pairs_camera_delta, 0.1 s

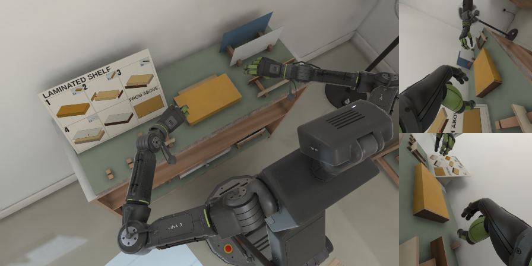R 220 -263 1304, -58 -13 80, -79 -14 -60, 31, tips 15 24 124, 23 70 125, 6 70 126, -10 40 65, -21 39 59. L -93 -64 1173, -9 -24 97, -79 61 8, 53, tips 15 -13 124, 24 -81 125, 6 -81 125, -10 -40 66, -21 -39 60. Base. Camera 1222, 5 -37 -93

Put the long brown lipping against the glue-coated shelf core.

R: position x=+21 y=-12 z=+3 rotation rx=-2.9 ry=+2.9 rz=+7.1 thumb thumb_x=+0 thumb_y=+0 thumb_z=+0 index index_x=+0 index_y=+0 index_z=+0 middle middle_x=+0 middle_y=+0 middle_z=+0 ring ring_x=+0 ring_y=+0 ring_z=+1 little little_x=+0 little_y=+0 little_z=+1 | L: position x=-5 y=+13 z=-16 rotation rx=-2.2 ry=-2.5 rz=+0.4 grip=+1 thumb thumb_x=+0 thumb_y=+0 thumb_z=+0 index index_x=+0 index_y=+0 index_z=+0 middle middle_x=+0 middle_y=+0 middle_z=+0 ring ring_x=+0 ring_y=+0 ring_z=+0 little little_x=+1 little_y=+0 little_z=+0 | base forward=+0 left=+0 turn_left=+0.0
